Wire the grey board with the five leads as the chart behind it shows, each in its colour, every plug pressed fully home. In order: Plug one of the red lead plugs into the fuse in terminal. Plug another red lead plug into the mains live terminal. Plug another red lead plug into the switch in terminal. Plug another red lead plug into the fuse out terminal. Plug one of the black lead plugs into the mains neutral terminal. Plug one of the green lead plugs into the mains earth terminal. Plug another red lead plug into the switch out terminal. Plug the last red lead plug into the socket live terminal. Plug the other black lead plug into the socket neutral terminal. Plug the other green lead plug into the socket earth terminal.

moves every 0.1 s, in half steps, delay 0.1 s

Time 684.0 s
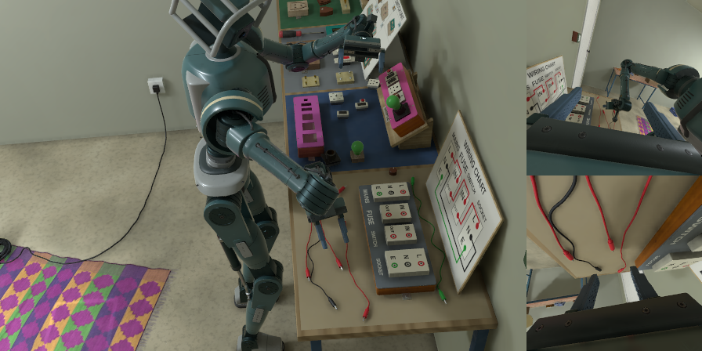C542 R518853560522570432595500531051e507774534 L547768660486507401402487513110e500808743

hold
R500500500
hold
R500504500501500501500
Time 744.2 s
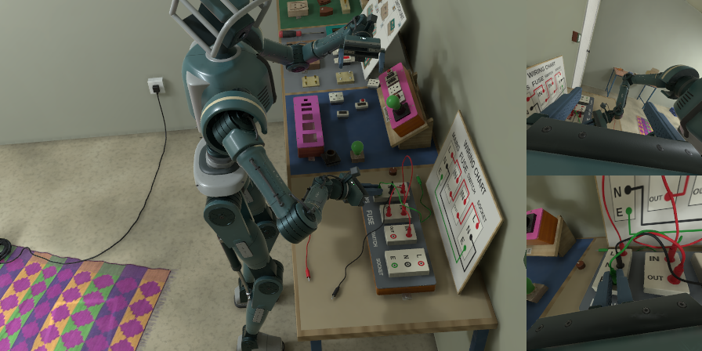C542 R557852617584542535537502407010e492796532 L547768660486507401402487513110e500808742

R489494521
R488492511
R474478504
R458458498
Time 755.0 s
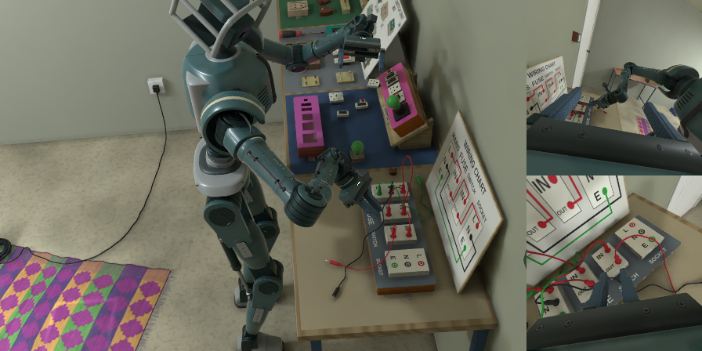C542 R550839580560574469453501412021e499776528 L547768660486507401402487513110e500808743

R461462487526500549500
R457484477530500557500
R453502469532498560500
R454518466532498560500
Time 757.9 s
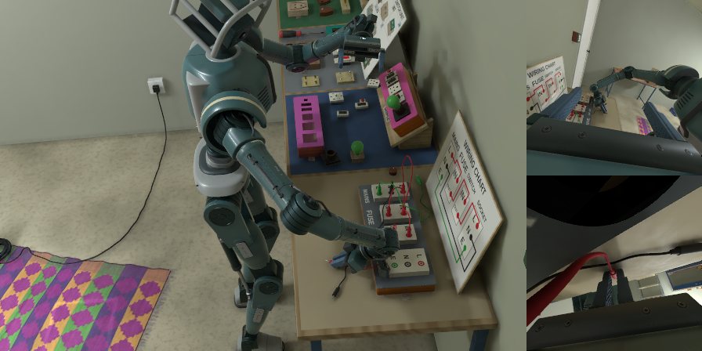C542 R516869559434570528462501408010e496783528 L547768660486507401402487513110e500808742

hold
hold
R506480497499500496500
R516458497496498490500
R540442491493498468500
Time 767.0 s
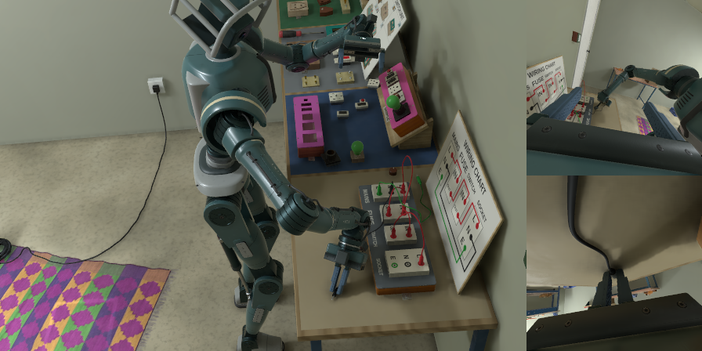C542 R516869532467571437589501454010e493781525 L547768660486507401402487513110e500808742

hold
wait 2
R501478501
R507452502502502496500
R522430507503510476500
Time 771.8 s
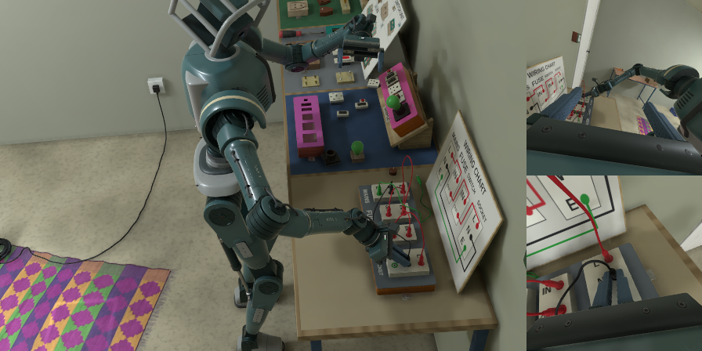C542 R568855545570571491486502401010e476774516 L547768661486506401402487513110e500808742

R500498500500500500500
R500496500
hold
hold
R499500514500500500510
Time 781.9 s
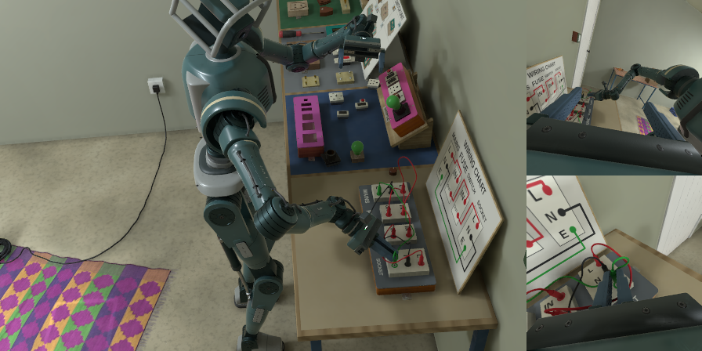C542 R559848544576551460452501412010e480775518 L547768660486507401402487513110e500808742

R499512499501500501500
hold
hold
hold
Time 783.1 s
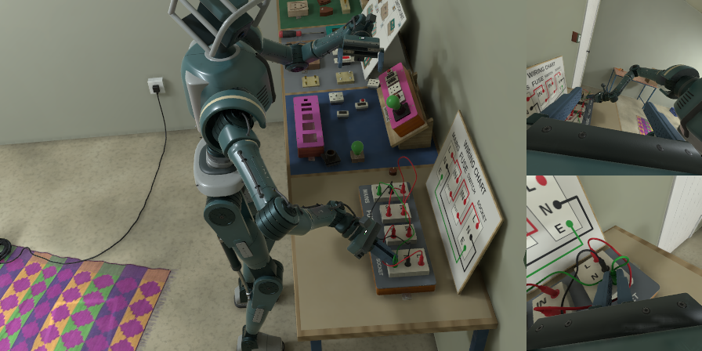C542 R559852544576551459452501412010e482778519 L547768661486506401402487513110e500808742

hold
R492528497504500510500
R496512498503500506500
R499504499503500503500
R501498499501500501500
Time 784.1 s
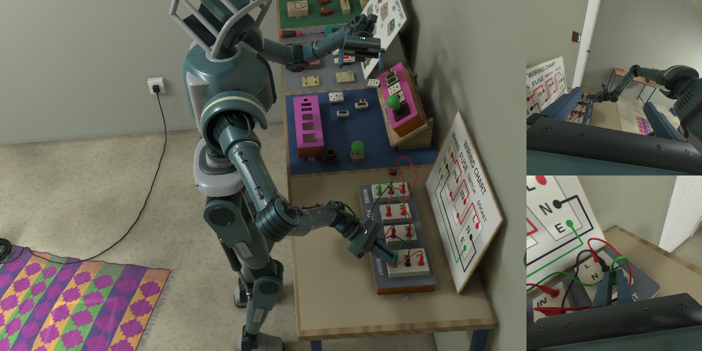C542 R559852544576551460453501412010e481778519 L547768660486507401402487513110e500808742

hold
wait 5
R500500500500500500518
R500498500
R500496500
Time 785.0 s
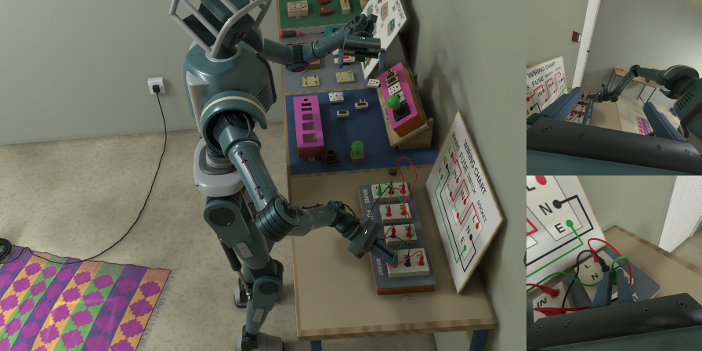C542 R559852544576551460453501412015e481778519 L547768660486507401402487513110e500808742

hold
hold
hold
R494496503
R477482513
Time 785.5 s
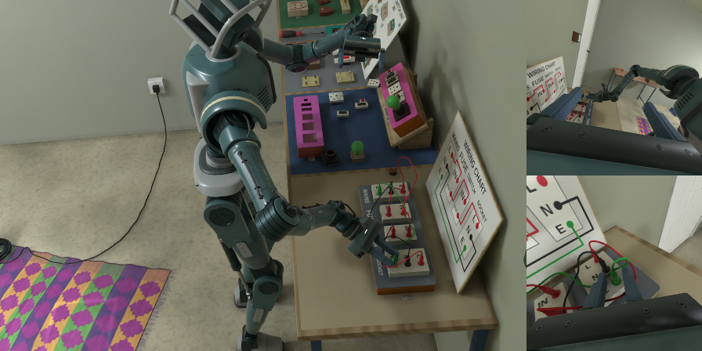C542 R559852545576551460453501412028e481777518 L547768660486507401402487513110e500808742

R461466519
R451456520503502503500
R447452513505502509500
R443444500512500522500
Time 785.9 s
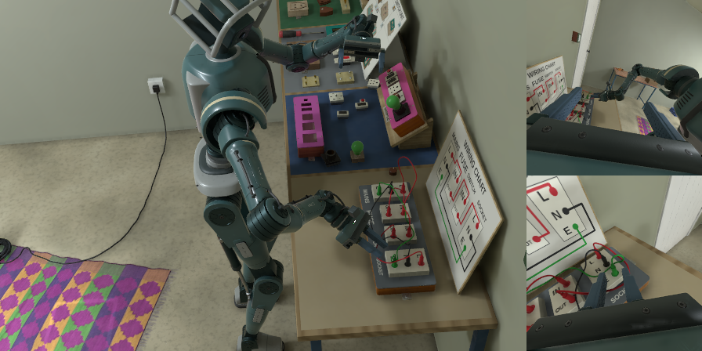C542 R549844548574554460452501412028e476774516 L547768660486507401402487513110e500808742

R441438491520502534500
R444434486525502539500
R451436485525500539500
R467446490520500531500
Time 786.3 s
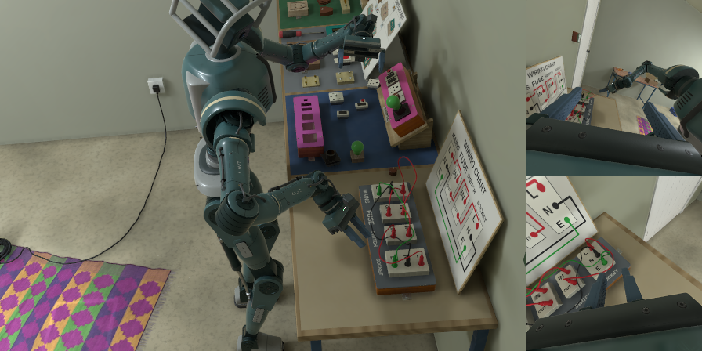C542 R537829546558576469452501412028e459762512 L547768660486507401402487513110e500808742

R483460496513500520500
R494480497505500512500
R500494497501500504500
hold
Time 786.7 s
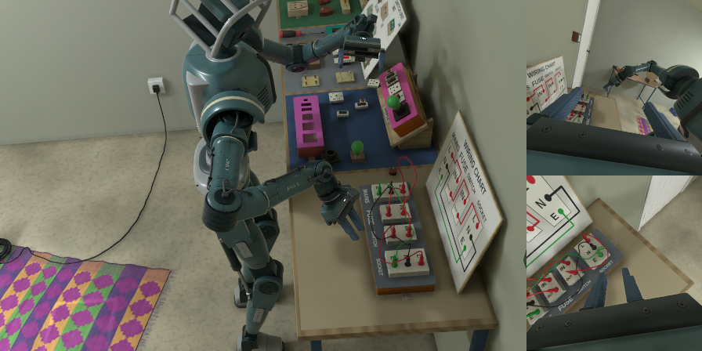C542 R533822544547585475452501412028e450759512 L547768660486507401402487513110e500808742

hold
hold
hold
hold
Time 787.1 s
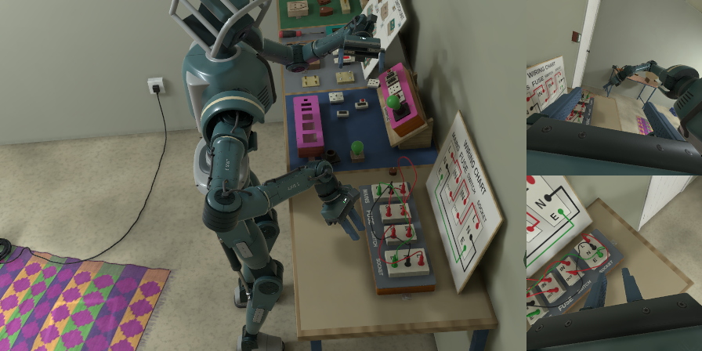C542 R534822544547585475452501412028e450759512 L547768660486507401402487513110e500808742

hold
hold
hold
hold
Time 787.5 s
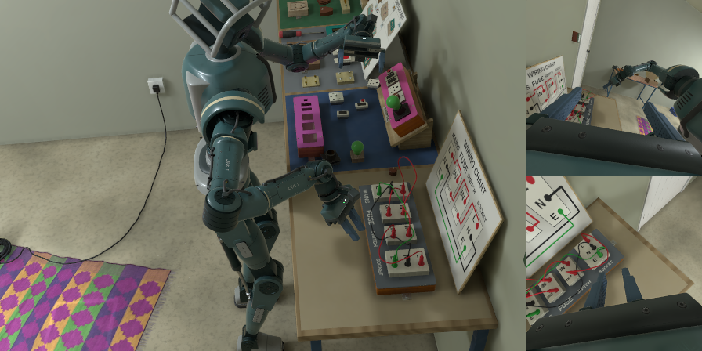C542 R534822544547585475452501412028e450759512 L547768660486507401402487513110e500808742

done
